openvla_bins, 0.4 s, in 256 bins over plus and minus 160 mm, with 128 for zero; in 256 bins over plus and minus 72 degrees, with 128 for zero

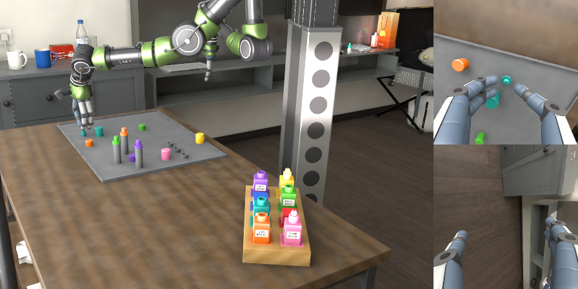R -74 -363 2193, -34 52 78, -39 -84 39, 126, tips 0 -75 146, 12 74 147, -12 74 147. L -456 -71 1612, 2 95 31, -62 -23 75, 27, tips 0 22 146, 12 -21 146, -12 -21 147. Base. Camera 574, 2 -93 -36

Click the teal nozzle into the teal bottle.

128 128 128 128 128 128 255 128 128 128 128 128 128 128 128 128 128 137 132 128 128 128 53 128 128 128 128 128 128 128 128 128 128 128 128
